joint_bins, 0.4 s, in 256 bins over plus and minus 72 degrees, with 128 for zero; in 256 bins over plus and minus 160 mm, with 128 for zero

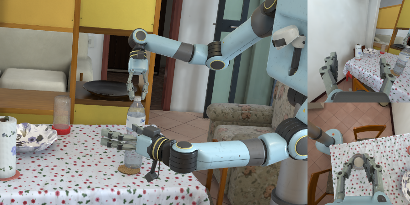R joints 20 42 80 73 -99 97, 462 -405 299, 7 53 -84, 99 -13 0, 27. L joints 25 -2 62 91 -55 -95, 635 37 332, 57 -82 0, -82 -57 0, 104. Torso joints 545. Camera 959 1350 838, -29 -91 -29, -96 27 10

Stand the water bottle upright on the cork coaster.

129 127 127 126 128 126 0 128 128 128 128 128 128 255 128
